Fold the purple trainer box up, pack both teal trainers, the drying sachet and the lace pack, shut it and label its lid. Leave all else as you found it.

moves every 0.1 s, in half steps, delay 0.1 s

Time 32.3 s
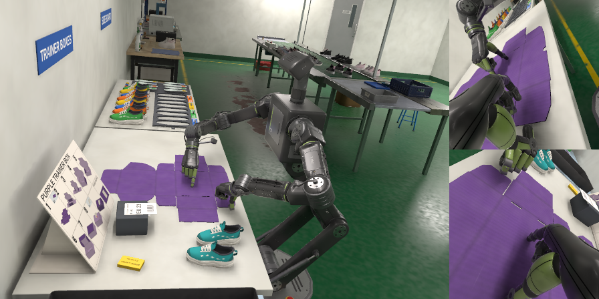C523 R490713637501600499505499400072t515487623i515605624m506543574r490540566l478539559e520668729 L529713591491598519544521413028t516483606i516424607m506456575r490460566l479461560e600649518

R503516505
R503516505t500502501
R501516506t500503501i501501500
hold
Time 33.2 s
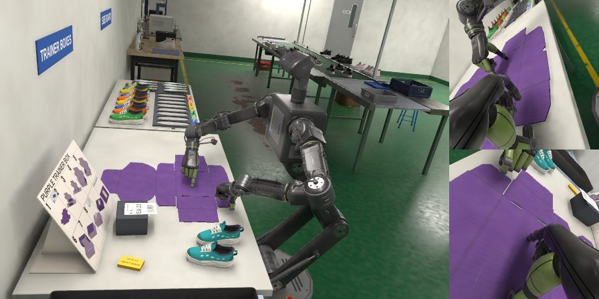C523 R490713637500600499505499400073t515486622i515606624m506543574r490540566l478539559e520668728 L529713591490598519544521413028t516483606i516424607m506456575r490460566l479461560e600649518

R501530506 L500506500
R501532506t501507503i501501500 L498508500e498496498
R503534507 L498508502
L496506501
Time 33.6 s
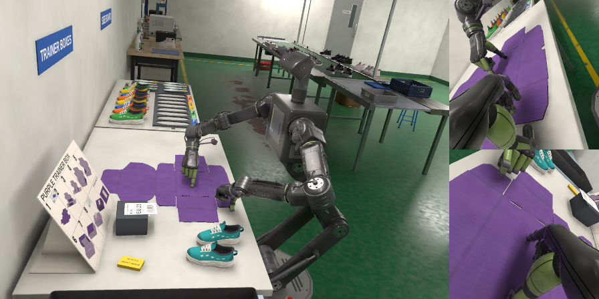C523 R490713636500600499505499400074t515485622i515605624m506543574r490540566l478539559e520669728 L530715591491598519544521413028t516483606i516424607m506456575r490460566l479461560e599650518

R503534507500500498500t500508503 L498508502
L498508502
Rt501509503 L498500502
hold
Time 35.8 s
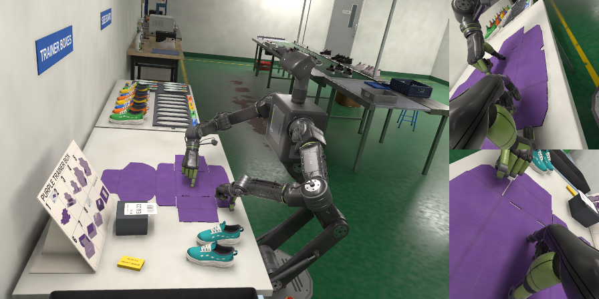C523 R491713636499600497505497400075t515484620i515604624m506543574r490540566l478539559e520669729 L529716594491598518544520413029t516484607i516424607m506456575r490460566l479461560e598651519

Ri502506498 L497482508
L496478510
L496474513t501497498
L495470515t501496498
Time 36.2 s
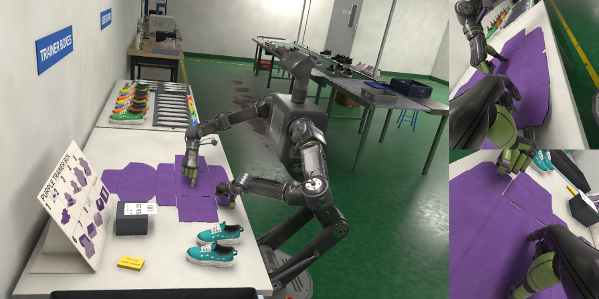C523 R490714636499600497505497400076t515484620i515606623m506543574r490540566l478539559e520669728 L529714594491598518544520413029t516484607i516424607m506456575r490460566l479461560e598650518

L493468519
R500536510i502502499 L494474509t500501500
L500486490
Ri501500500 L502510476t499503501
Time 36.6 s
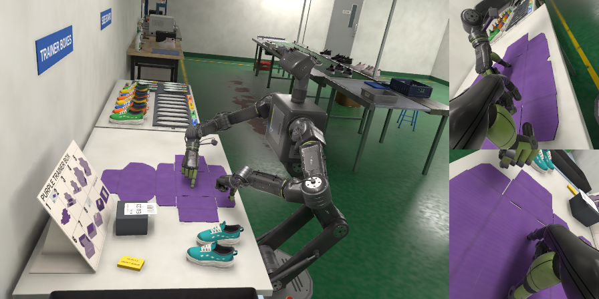C523 R490714636499600498505498400077t515484620i516608623m506543574r490540566l478539559e520669728 L528707597490598518544521413025t517481606i516424607m506456575r490460566l479461560e597649518

L500548476
R502536511i500499501 L498562488
L496538510
Ri500498501 L494508523
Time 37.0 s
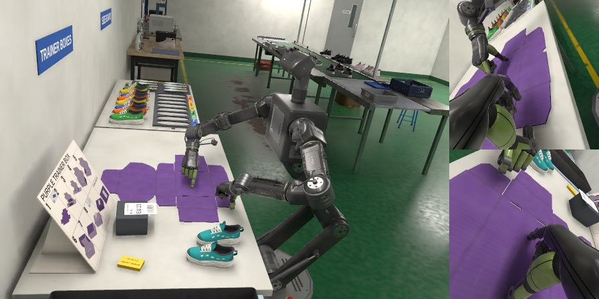C523 R490714636499600498505498400077t515483620i516608623m506543574r490540566l478539559e520669728 L529714592490598519544521413028t516483607i516424607m506456575r490460566l479461560e599650518

L494486521
Ri501498501 L495470519
Ri501498501 L492454523t501497499
L491450531504500501500t501498499i499498501
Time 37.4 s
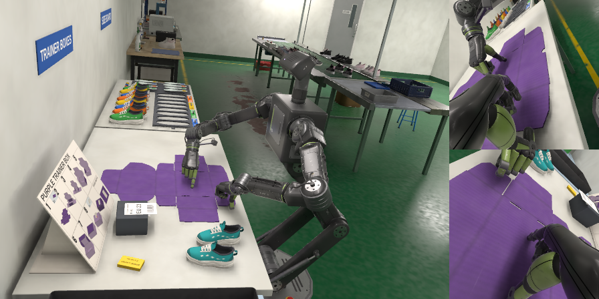C523 R490714636499600497505497400078t514482619i515607623m506543574r490540566l478539559e520669728 L529713595490598518544521413031t515486608i516424607m506456575r490460566l479461560e597651519

Ri501497501 L490458533510500504500t500501500
L490466539515500507500t499504504i499496504
R502538511 L491464545517500509500
Rt502502501i501496501 L490462549517500509500t500505507i500495507
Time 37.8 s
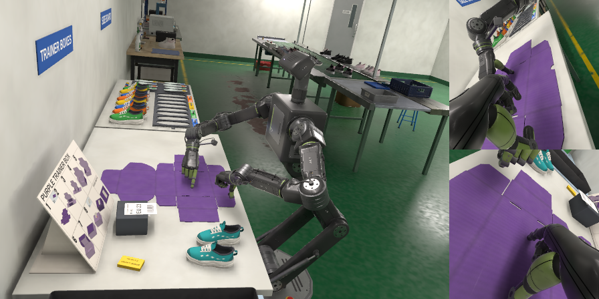C523 R490714636499600497505497400079t514482619i515608623m506543574r490540566l478539559e520669728 L527704603488596525543528414032t516485608i515421609m506456575r490460566l479461560e595652519

Rt502503502 L489466555517500507500
Ri501495502 L488478559513500506500t500502503
Rt502503502i501493502 L488498561t500501501i500500501
Ri501491503 L488516561502498500500
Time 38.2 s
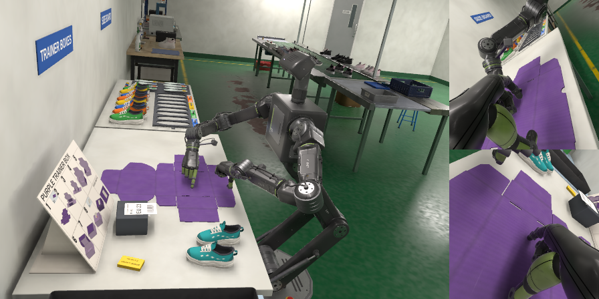C523 R490714636499600497505497400079t514481619i515608623m506543574r490540566l478539559e520669728 L525697615482592536541540418039t515490615i515416616m506456575r490460566l479461560e592657521

Ri501490503 L487530553
Ri501488504 L491540543
Ri501487504 L492544535
Ri501486504 L494542525
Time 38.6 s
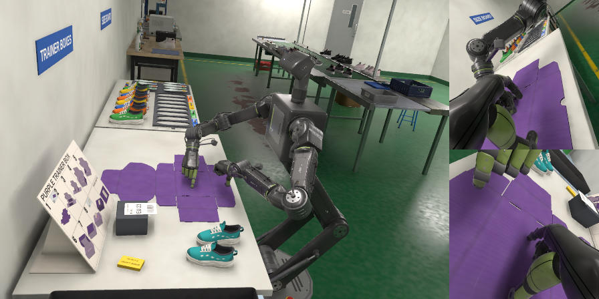C523 R490714636499600496505496400079t514480619i515607623m506543574r490540566l478539559e520669728 L524701625482591536542541419040t515491615i515416616m506456575r490460566l479461560e585669528

Ri501485504 L495536515
Rt502504502 L497524508
Rt503504502 L497512504
hold
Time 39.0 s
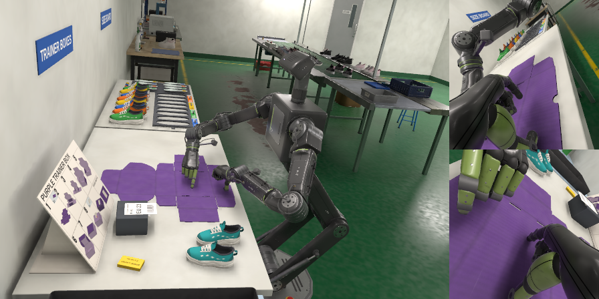C523 R490714635499600496505496400080t514480618i515606624m506543574r490540566l478539559e520669728 L523710630482591536542541419040t515491615i515416616m506456575r490460566l479461560e585674532

hold
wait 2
L496500499
Ri502486504 L492500499
hold
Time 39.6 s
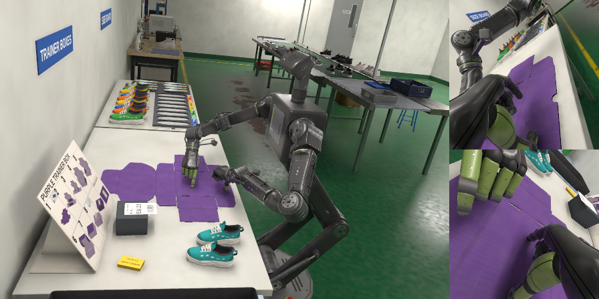C523 R490714635499600495505496400079t514480618i515606624m506543574r490540566l478539559e520669728 L523711630482591536542541419040t515491615i515416616m506456575r490460566l479461560e585674532

hold
hold
L501474480498500500500t500499498i500501498
L505450456494500497500t500497495i500503495
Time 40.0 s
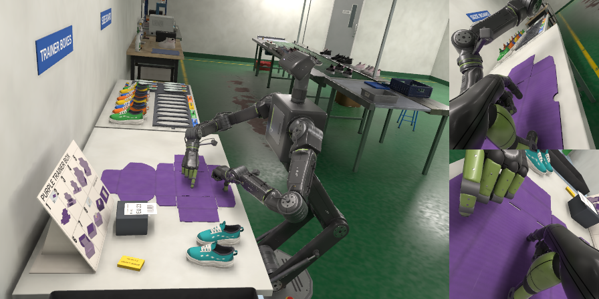C523 R490714635499600496505496400079t514480618i515606624m506543574r490540566l478539559e520669728 L523710630482591536542540419039t515491615i515416616m506456575r490460566l479461560e584674532

L508462428489502494500t500492499i500507499m500500499r500500499l500500499
L511492409487502492500t500497497i500503495r500501500
L513504399485500491500t500496499i500504499r500500499
Ri501486503 L512506401485500491500t500489497i501510497m500500497r500500497l501500498
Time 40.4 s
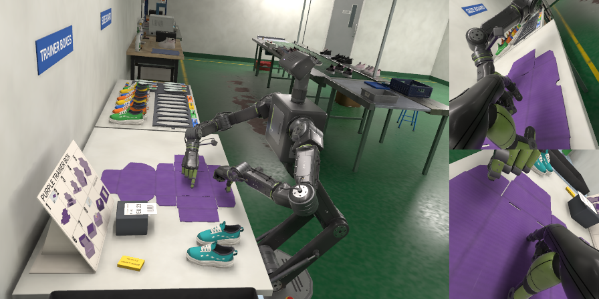C523 R490714635499600496505496400079t514480618i515605624m506543574r490540566l478539559e520669728 L525704615485594530543534416031t515485612i515422613m506456574r490460566l478461559e589660523

L510512404487500492500t500499499i500500499m500500501r500499500l501500500
L508522416489500492500t500493499i501507497m500500499r500500499l500500499
L505540448491500494500t501504497i500496497m500500502r500500502l500500502
L501552482l500500501
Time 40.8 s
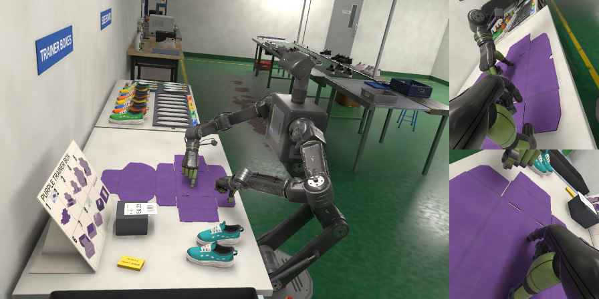C523 R490714635499600495505495400080t514480618i515605623m506543574r490540566l478539559e520669728 L528707594490597521545523414023t515480610i516427610m506456573r490460565l479461558e599648518

L498536500
Lt500502499
Li500499500
Rt502504503 L498500502
hold
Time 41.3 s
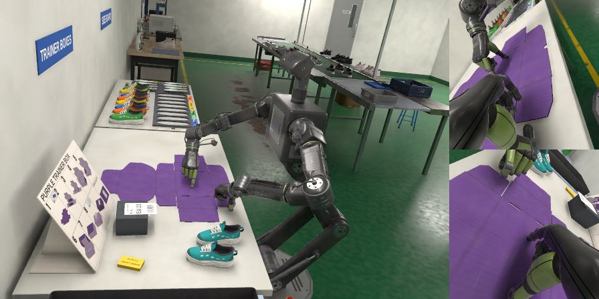C523 R490714635499600495505495400080t514479618i515606623m506543574r490540566l478539559e520669728 L528714591491598519545521413028t516483607i516423607m506456574r490460566l479461559e599650518

hold
R502538514
hold
L498502502
L498506502
L498508502
L498508502
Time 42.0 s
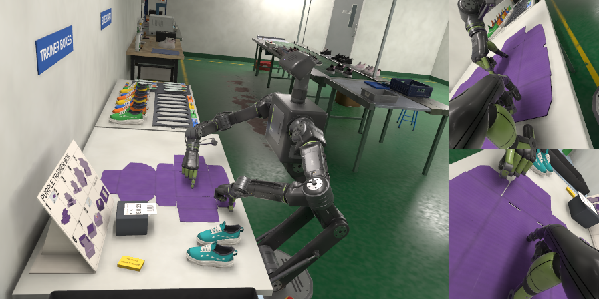C523 R490714635499600496505496400080t514479618i515605623m506543574r490540566l478539559e520669728 L528715591491598519545521413028t516483607i516423607m506456574r490460566l479461559e599650518

L498508502
L498508502
L498500502
hold
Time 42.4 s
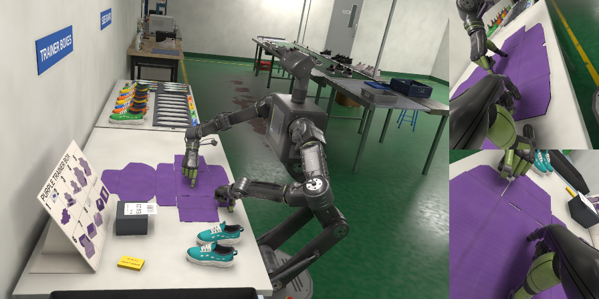C523 R490714635499600496505496400080t514479618i515606623m506543574r490540566l478539559e520669728 L528716591491598518545521413028t516483606i516423607m506456574r490460566l479461559e599650518

hold
Rt502505502
hold
hold
Lt500501500
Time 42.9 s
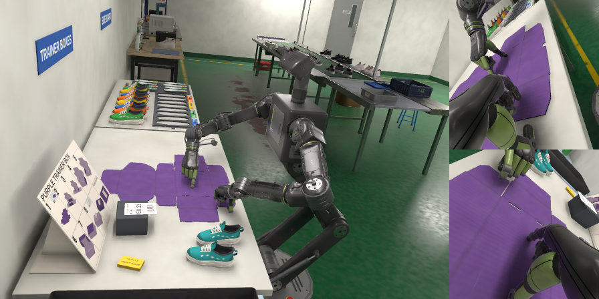C523 R490714635499600496505496400080t514479618i515606623m506543574r490540566l478539559e520669728 L528716591491598519545521413028t516483607i516423607m506456574r490460566l479461559e599650518

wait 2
L495500519
L492500533
L492500525
L494500511
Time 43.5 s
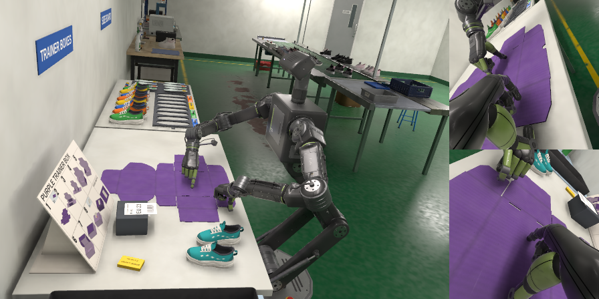C523 R490714635499600495505495400080t514480618i515606623m506543574r490540566l478539559e520670728 L528716594491598519545521413029t516484607i516423607m506456574r490460566l479461559e597652519

Lt500499500
hold
Lt500498499
Lt500497499
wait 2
Lt500497499
L497498508t500496499
L497494508
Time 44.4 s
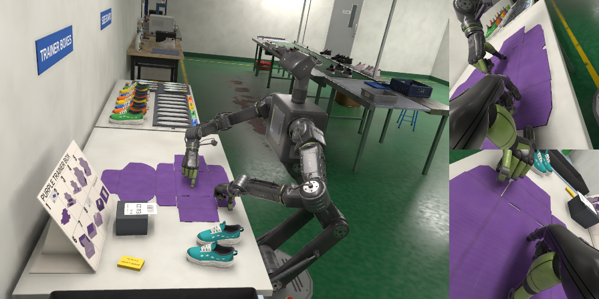C523 R490714635499600495505495400080t514479618i515605623m506543574r490540566l478539559e521670729 L528716595491598518545520413030t516485607i516423607m506456574r490460566l479461559e596653519

L495490507
L494482509t501496498
L494478511t501495498
L494474513
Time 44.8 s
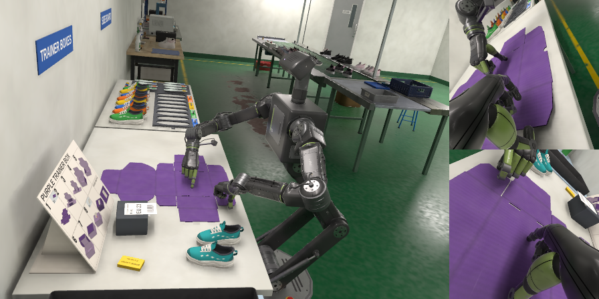C523 R490714635499600495505495400080t514479618i515605623m506543574r490540566l478539559e521670729 L528714595491598518545520413030t516484608i516423607m506456574r490460566l479461559e597652519

Rt503505503 L494470513t500496498
L496470512t500501500
L497474508t500503501
L499486494
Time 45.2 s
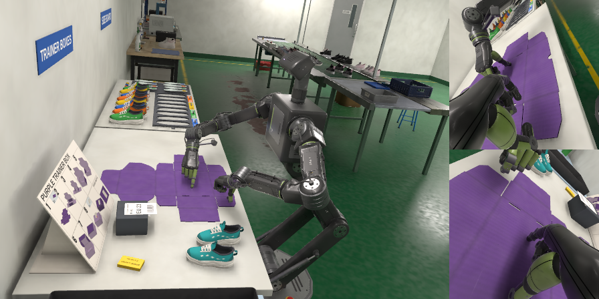C523 R490714636499600495505495400080t514479617i515605623m506543574r490540566l478539559e520670729 L527707598491598519545521413026t516481606i516423607m506456574r490460566l479461559e596651519

L502506478
L502542476
L500562486
L497544508
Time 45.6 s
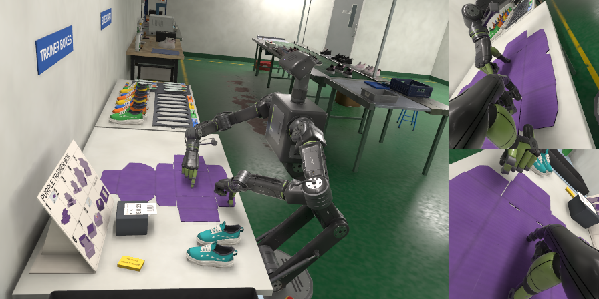C523 R490714636499600495505495400080t514479617i515605623m506543574r490540566l478539559e520670729 L528712593491598519545521413028t516483607i516423607m506456574r490460566l479461559e598650518

L492512521
L492486521
Rt504505503 L495470519
L494456523
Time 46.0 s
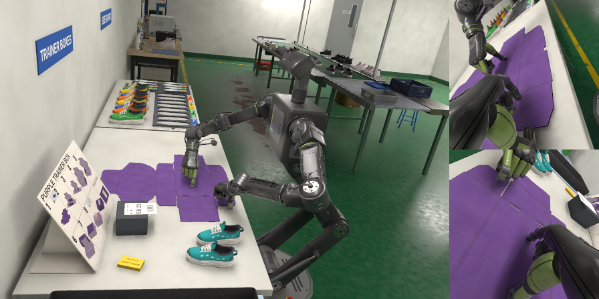C523 R490714635499600495505495400080t514479617i515605624m506543574r490540566l478539559e521670729 L527715595491598518545520413031t516485608i516423607m506456574r490460566l479461559e596653519

L495452530502500502500t500499500i500498501
L497458532507500505500t500501501
L498464538513500506500t499504504i499496504
L497462544517500507500
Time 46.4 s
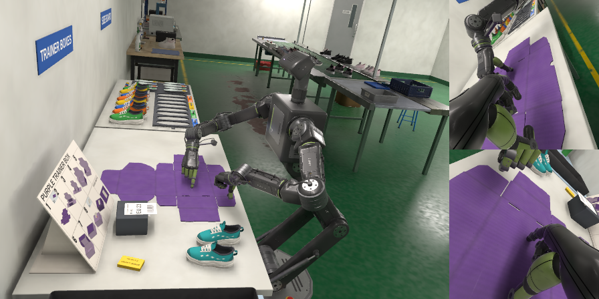C523 R490714636500600495505495400080t514479617i515605624m506543574r490540566l478539559e520670729 L527706601489597521544524413030t516484608i516421608m506456574r490460566l479461559e595652519

L492462549517500509500t499505506i499496507
L491466557517500509500i500497505
L488478559515500507500
L488496561t500501502
